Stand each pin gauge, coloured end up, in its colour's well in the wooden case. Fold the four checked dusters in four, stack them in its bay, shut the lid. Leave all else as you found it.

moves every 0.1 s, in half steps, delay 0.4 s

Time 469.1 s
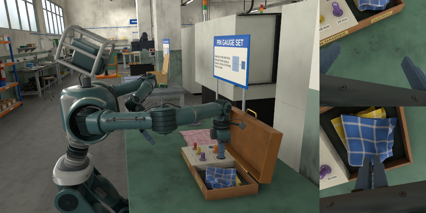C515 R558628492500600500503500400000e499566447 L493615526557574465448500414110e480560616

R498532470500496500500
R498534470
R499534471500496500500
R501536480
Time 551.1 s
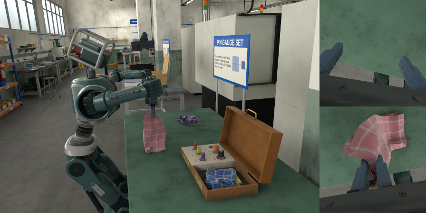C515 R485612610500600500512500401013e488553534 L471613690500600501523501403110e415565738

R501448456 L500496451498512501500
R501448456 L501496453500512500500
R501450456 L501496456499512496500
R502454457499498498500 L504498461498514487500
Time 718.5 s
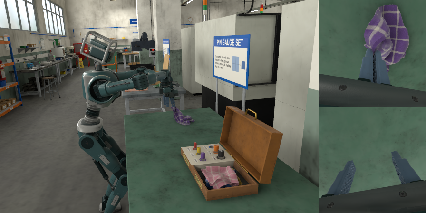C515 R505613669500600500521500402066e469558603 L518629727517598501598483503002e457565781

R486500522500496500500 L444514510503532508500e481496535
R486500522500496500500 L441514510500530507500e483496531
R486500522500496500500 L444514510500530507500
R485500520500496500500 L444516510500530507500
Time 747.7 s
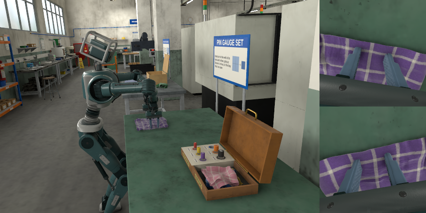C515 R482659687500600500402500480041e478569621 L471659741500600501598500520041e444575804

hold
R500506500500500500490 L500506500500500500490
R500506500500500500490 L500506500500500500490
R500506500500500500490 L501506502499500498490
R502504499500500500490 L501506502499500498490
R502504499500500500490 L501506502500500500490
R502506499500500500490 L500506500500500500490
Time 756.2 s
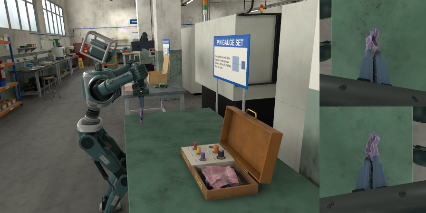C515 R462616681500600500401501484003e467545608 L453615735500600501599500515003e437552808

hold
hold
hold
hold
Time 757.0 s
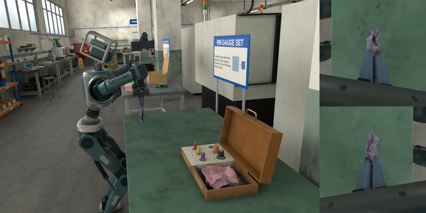C515 R462616681500600500401500484003e467545608 L453615735500600500599500515003e437552808

hold
hold
R496504501498500514500 L497504500498500514500
R493508500495500528500 L492508499494500526500
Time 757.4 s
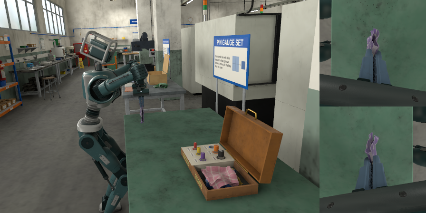C515 R462616681500600500401501484003e467545608 L453615735500600500599500515003e437552808

R493510500494502533500 L492510499493500532500
R490508500494500533500 L490510500496500532500
R489508498494500533500 L489510498496500532500
R490508500494500533500 L489510498494500533500
R491508501494500533500 L492508499494500533500
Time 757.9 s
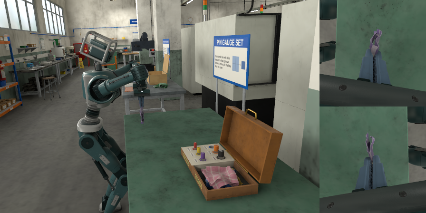C515 R461617681488599498402488484003e469548609 L452616735487599498598513515003e438555808

R493506500495500531500 L492508499495500531500
R494504499497500519500 L494504499497500519500
L497502500
hold
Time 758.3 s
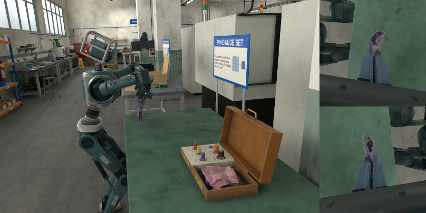C515 R459619681464593494408463485003e472554611 L450618735464593495592536514003e441561806

hold
hold
hold
hold
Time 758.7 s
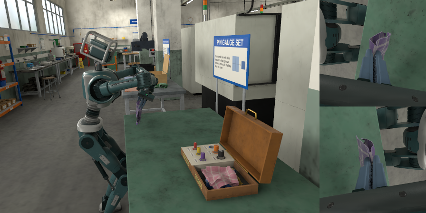C515 R458619681453588493413452486003e473556612 L449619734453588493587547513003e442563806

hold
hold
hold
hold
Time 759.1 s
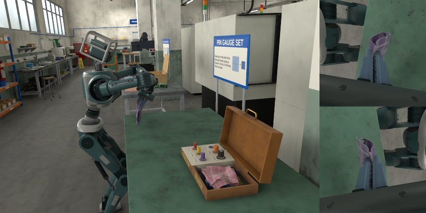C515 R458619681453588493413453486003e473556612 L449619734454588493587547513003e442563806

R506512501502500499500e501498502 L504512502e499498498
R511526502500500497500 L510526503500500497500
R514532502500500497500 L514532502
R516530501500500497500 L514532502500500497500
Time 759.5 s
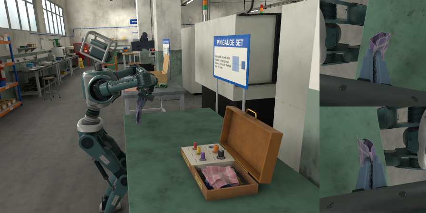C515 R458619681453588493413453486003e473556612 L449619734454588493587547513003e442563806

R521526502 L519528503
R527522503500500497500 L528522505500500497500
R531520505 L531520505
R531520505500500497500 L531520505
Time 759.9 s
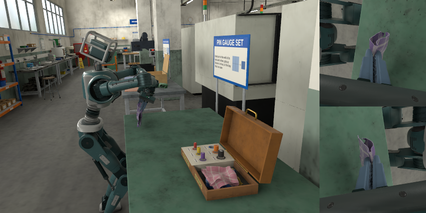C515 R461626681455589493412455486003e474558613 L452625735455589493588545514003e443564805

R531520505 L531520505500498497500
R532520507 L531518505
R532518507502500499500 L531518505500500497500
R531518505500500497500 L531518505
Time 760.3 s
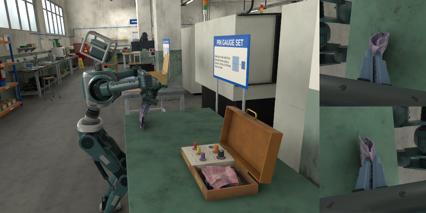C515 R467630682457590493411456485003e475561615 L459630736456590493589544514003e445567803

R531518505 L531518505
R531518505 L531518505
R531518505502500499500 L532518507500500497500
R531518505500500497500 L532518507
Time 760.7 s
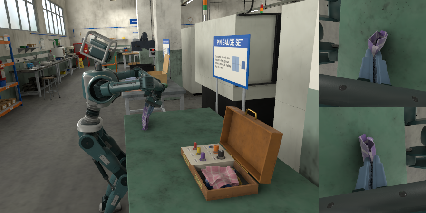C515 R473634683457590494411457485003e476563617 L465633737458590493589543514003e446569802

R533522506 L533520506
R535526505 L533526506
R536528506e506512523 L533530506
R536528506 L535530505
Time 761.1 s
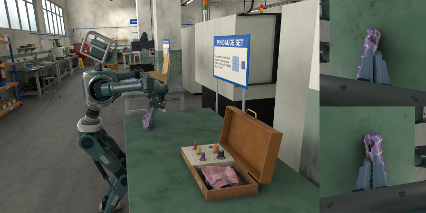C515 R480637684458591494410458485003e478566620 L471637738459591493590542514003e448571799

R535530508 L535528505
R533530506 L533528506
R532526507 L532524507
R531522505 L531522505
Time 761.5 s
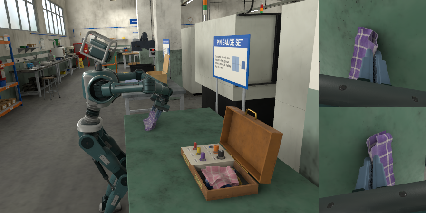C515 R488644685459591493410458485003e479569625 L480644739459591493590542514003e451574795

R528520505 L529520507
R528520505 L528520505
R529520507 L528522505
R528520505 L527520503
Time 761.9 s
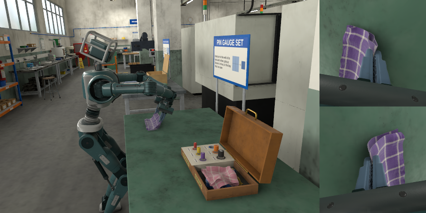C515 R494649686459591493410458485003e480573630 L485648740459591493590542514003e453578791

R525516504 L525516504
R522514504 L522512504
R522512504502500499500 L522510504
R521510502 L521510502
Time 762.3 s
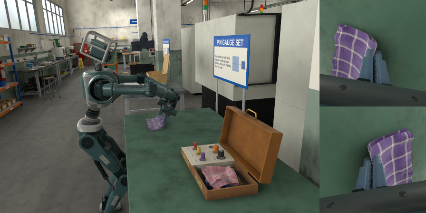C515 R500653687459591493410458485003e480577635 L491653741459591494590542514003e455581786

hold
R504502502
hold
R500500500
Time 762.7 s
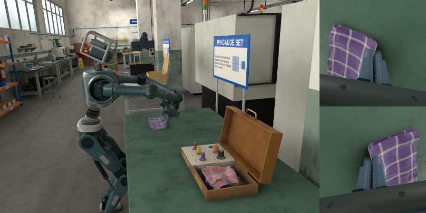C515 R505656687459591494410458485003e480579639 L496655742459591493590542514003e457583782

R499500498500500500519 L500500500500500500519
hold
hold
hold
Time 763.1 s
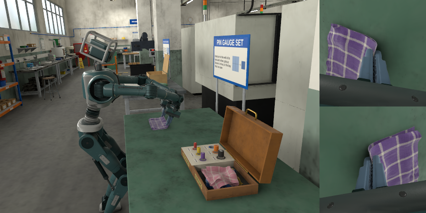C515 R505656688459591494410458485003e480580639 L497656742459591494590542514003e457583782

hold
hold
hold
hold
